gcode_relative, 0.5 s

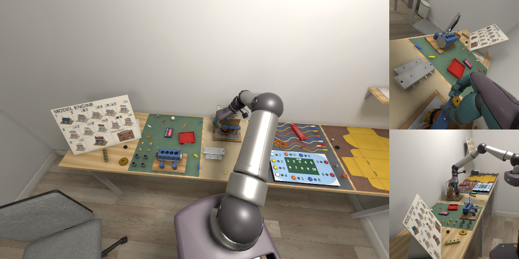R 598 -194 117, 0 0 -100, 10 99 0, 23, tips 18 27 124, 23 61 124, 6 70 126, -9 40 58, -22 40 53. Base. Camera 18 134 879, 61 -16 -78, -25 -97 0

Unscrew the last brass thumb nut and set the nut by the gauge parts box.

G91 G1 X43.8 Y22.5 Z0.4 A0.0 B0.0 C0.0 S22.8
M100 (thumb) -1.5 -0.3 1.0
M100 (index) 0.8 7.3 1.9
M100 (middle) -0.1 2.4 0.7
M100 (ring) 0.3 0.6 4.7
M100 (little) 0.8 -2.0 2.9
M100 (base) -0.1 -0.1 -0.1
